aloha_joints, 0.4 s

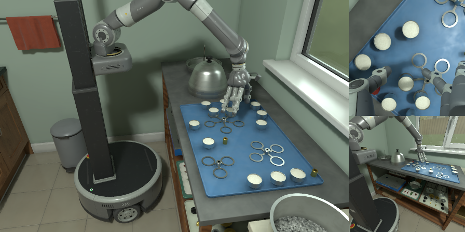R joints 26 54 -14 77 -3 45 99, 630 -430 874, 11 -19 -98, -87 -50 0, 73, tips 0 -49 176, 30 119 162, 0 47 178, -30 119 162. Torso joints 781. Base. Camera -8 -1380 1508, 25 81 -54, 95 -30 -2
[0.456, 0.938, -0.245, 1.352, -0.045, 0.779, 1.723, 0.48, 0.000, -0.049, 0.176, 0.030, 0.119, 0.162, 0.000, 0.047, 0.178, -0.030, 0.119, 0.162, 0.781, 0.000, 0.000, 0.000]

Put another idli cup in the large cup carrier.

[0.521, 1.050, -0.249, 1.108, -0.089, 0.809, 1.716, 0.49, 0.000, -0.050, 0.176, 0.030, 0.125, 0.157, 0.000, 0.048, 0.178, -0.030, 0.125, 0.157, 0.780, 0.000, 0.000, 0.000]
